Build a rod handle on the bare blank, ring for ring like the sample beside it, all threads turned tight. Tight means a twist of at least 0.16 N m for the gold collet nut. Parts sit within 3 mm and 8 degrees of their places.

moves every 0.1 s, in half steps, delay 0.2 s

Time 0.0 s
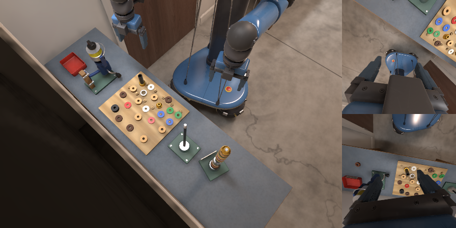C567 R450672403500600500592500461094e492637467 L537672354500600500408500539094e583634416

hold
L508502512
L523504532
L535506545
L539506552
L541508556
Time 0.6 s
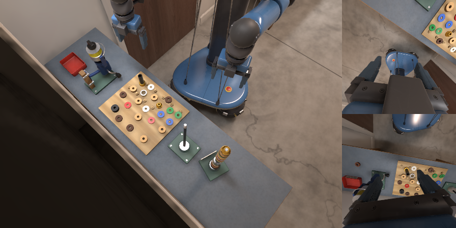C567 R450672403500600500592500461094e492637467 L540672358500600500408500539094e585635419

L541508556
L542508555
L543508553
L547508549
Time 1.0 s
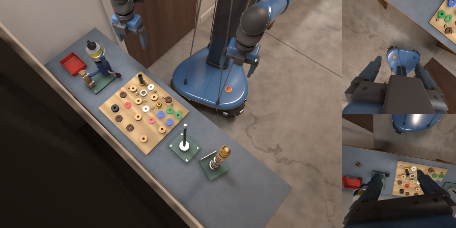C567 R450672403500600500592500461094e492637467 L549674370500600500408500539094e594638431

L553508543
L559506530
L565504518
L567504504
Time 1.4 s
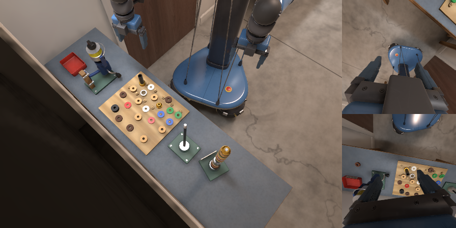C567 R450672403500600500592500461094e492637467 L560676380500600500408500539094e602639443

L568502491
L560502485
L549500482
L533500487
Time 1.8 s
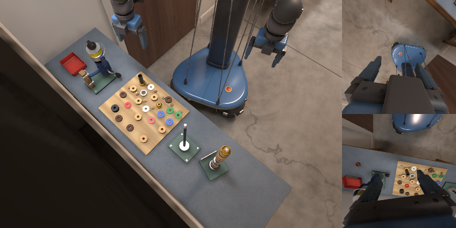C567 R450672403500600500592500461094e492637467 L575676380499600500408499539094e606638451

L514500494
hold
hold
hold
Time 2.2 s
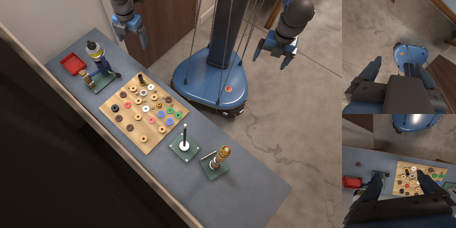C567 R450672403500600500592500461094e492637467 L581676378500600500408500539094e604638452

B501503498
B505511492
B510521483
B515532476
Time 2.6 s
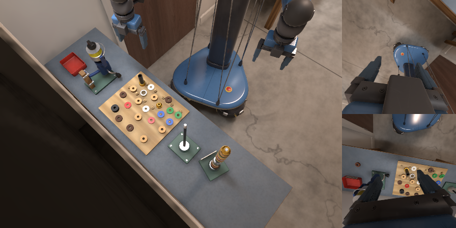C567 R450672403500600500592500461094e492637467 L581676378500600500408500539094e604638452

B520541470
B524548464
B526553459
B527556456
